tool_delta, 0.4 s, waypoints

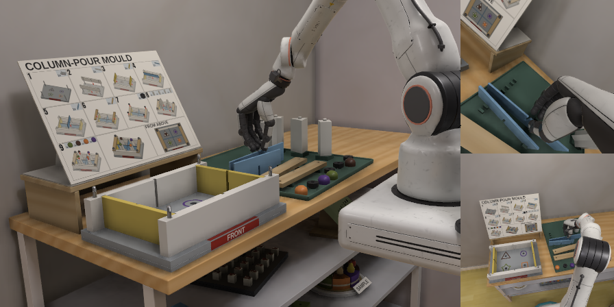R 73 341 1522, 9 99 -5, -86 10 50, 13, tips 22 50 176, 30 85 178, 5 84 178, -18 85 172, -40 88 155. Base. Camera 426, -1 23 97, 100 4 0

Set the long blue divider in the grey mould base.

R500502517500500500495t500499501i500498501m501499501r500499500l500500500 B500500500
